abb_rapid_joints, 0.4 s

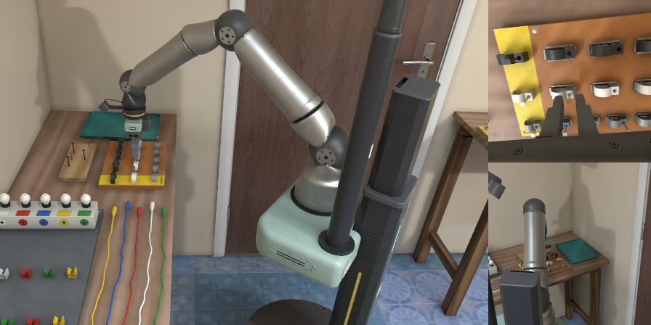R joints -10 43 -1 88 3 50 -29, 610 109 70, -2 4 -100, 60 -80 -4, 15. Torso joints 458. Base. Camera -283 1067 866, 40 -75 -53, -85 -52 8
MoveAbsJ [-10.3,42.9,-0.5,88.0,3.4,50.1,-29.0], vmax, fine, tool0;
g_MoveTo 15.2;
Set_torso [457.7];
Set_base [0.0,0.0,0.0];

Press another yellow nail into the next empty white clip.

MoveAbsJ [-9.8,47.7,-1.4,75.4,4.5,52.8,-25.4], vmax, fine, tool0;
g_MoveTo 20.2;
Set_base [-0.2,-0.1,0.0];
